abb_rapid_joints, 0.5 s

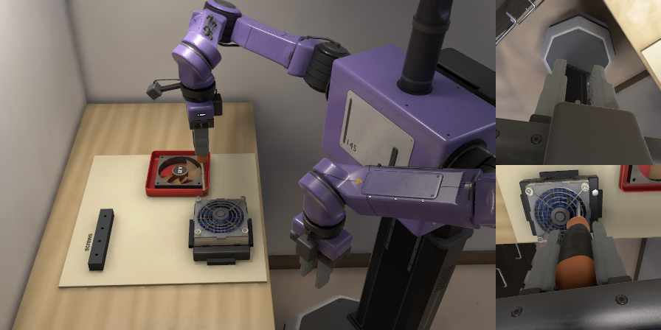R joints 108 59 93 117 -27 -127 -55, 421 -209 250, 0 0 -100, -33 -94 0, 30. L joints 149 42 44 130 -35 -79 99, 371 155 184, 0 0 -100, 24 -97 0, 26. Torso joints 759. Camera 793 625 948, -39 -66 -64, -87 49 2
T_ROB_R: MoveAbsJ [108.0,58.9,93.1,117.3,-27.5,-127.3,-55.2], vmax, fine, tool0;
T_ROB_R: g_MoveTo 29.7;
T_ROB_L: MoveAbsJ [148.8,42.0,43.6,129.8,-34.7,-78.9,99.5], vmax, fine, tool0;
T_ROB_L: g_MoveTo 26.0;
Set_torso [758.6];

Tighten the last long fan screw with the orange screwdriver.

T_ROB_R: MoveAbsJ [94.9,60.0,107.7,116.5,-25.0,-138.0,-115.6], vmax, fine, tool0;
T_ROB_R: g_MoveTo 20.2;
T_ROB_L: MoveAbsJ [148.9,42.0,43.6,129.7,-34.5,-79.1,99.4], vmax, fine, tool0;
Set_torso [757.4];
